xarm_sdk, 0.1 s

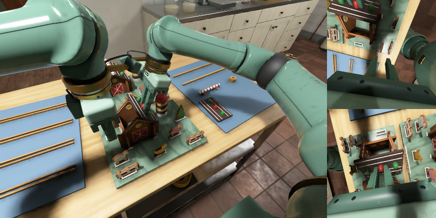R 502 -154 124, 0 34 -94, 100 0 0, 15. L 406 -28 180, 0 1 -100, -100 0 0, 23. Base. Head -28 46. Camera 168 -39 460, 61 -33 -72, -48 -88 0
right.set_servo_cartesian([502.2, -154.0, 124.1, -179.7, -20.2, 90.0])
right.set_gripper_position(112)
left.set_servo_cartesian([406.0, -27.8, 180.0, -179.8, 0.7, -89.7])
left.set_gripper_position(176)
base.move(0.0, 0.0, 0.0)
head.move(-28.5, 45.8)

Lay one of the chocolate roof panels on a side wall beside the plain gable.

right.set_servo_cartesian([502.5, -150.6, 120.4, -179.7, -20.2, 89.9])
right.set_gripper_position(86)
left.set_servo_cartesian([406.0, -27.9, 180.0, -179.8, 0.7, -89.7])
base.move(0.1, -0.2, 0.0)
